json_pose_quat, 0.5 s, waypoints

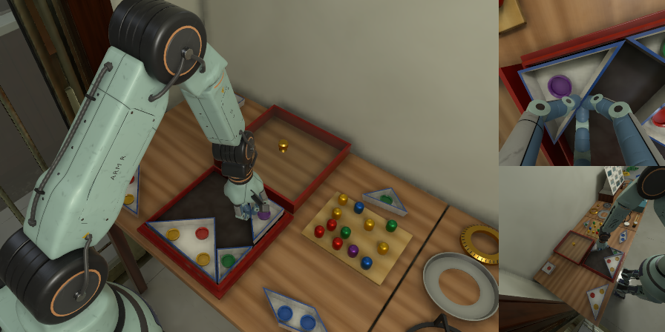R 409 -21 51, 9 -8 -99, -68 72 -12, 0, tips 0 -10 146, 5 3 145, -5 4 145. Base. Camera -60 -417 920, 51 43 -75, 63 -77 -1
{"arm": {"position": [0.409, -0.021, 0.051], "rotation": [0.028, -0.370, 0.927, -0.056], "gripper": 0.000, "thumb": [0.000, -0.010, 0.146], "index": [0.005, 0.003, 0.145], "middle": [-0.005, 0.004, 0.145]}, "base": [0.000, 0.000, 0.000]}

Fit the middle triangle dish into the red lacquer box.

{"arm": {"position": [0.411, -0.022, 0.037], "rotation": [0.029, -0.370, 0.927, -0.057], "gripper": 0.031, "thumb": [0.000, 0.013, 0.131], "index": [-0.022, -0.012, 0.121], "middle": [0.023, -0.013, 0.121]}}
